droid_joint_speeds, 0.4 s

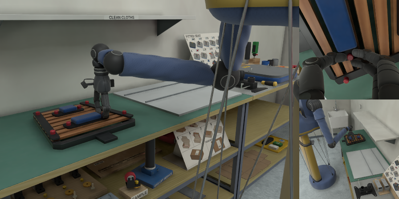R joints 4 13 -20 103 47 -108 24, 620 -234 801, 0 0 -100, 64 -77 0, 13, tips 0 -19 158, 15 16 160, -15 16 159. Torso joints 925. Base. Camera 82 763 1199, 30 -91 -28, -95 -32 0

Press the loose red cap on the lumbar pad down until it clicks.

[0.05, 0.05, -0.01, 0.06, -0.03, -0.10, 0.05, 0.91, 0.000, 0.000, 0.000, 0.000, 0.004, 0.000, 0.000, 0.000, 0.000, 0.000, 0.000, 0.000, 0.000]
